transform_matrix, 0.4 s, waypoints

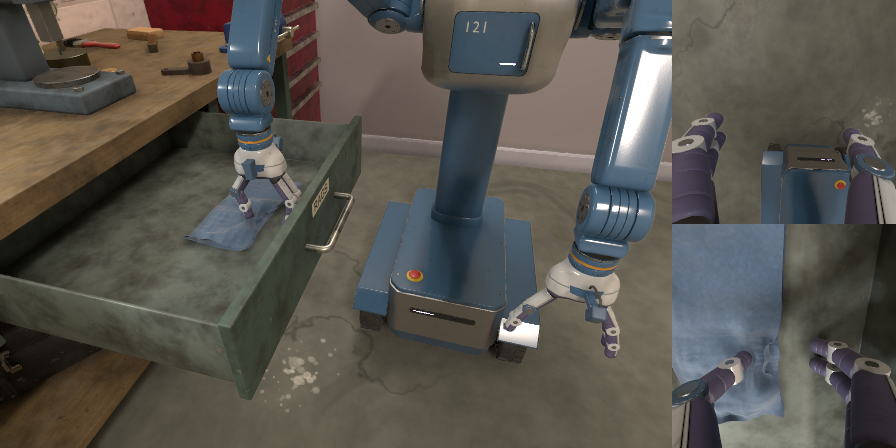R 539 -356 646, 0 3 -100, -3 100 3, 63, tips 0 -44 145, 12 36 147, -12 36 147. L 589 176 539, 5 -1 -100, 1 -100 1, 126, tips 0 75 145, 12 -74 147, -12 -74 147. Camera 1103 -30 1085, -76 -26 -59, -30 95 -3
right matrix: -1.000 -0.029 0.002 0.539 -0.029 0.999 0.033 -0.356 -0.003 0.033 -0.999 0.646; gripper: 0.063; thumb: 0.000 -0.044 0.145; index: 0.012 0.036 0.147; middle: -0.012 0.036 0.147
left matrix: 0.999 0.008 0.050 0.589 0.008 -1.000 -0.007 0.176 0.050 0.007 -0.999 0.539; gripper: 0.126; thumb: 0.000 0.075 0.145; index: 0.012 -0.074 0.147; middle: -0.012 -0.074 0.147

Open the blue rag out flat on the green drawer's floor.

right matrix: -1.000 -0.028 -0.003 0.539 -0.028 0.999 0.028 -0.360 0.003 0.028 -1.000 0.644; gripper: 0.058; thumb: 0.000 -0.038 0.146; index: 0.012 0.037 0.147; middle: -0.012 0.036 0.146
left matrix: 0.999 0.009 0.050 0.589 0.009 -1.000 -0.005 0.176 0.050 0.005 -0.999 0.539
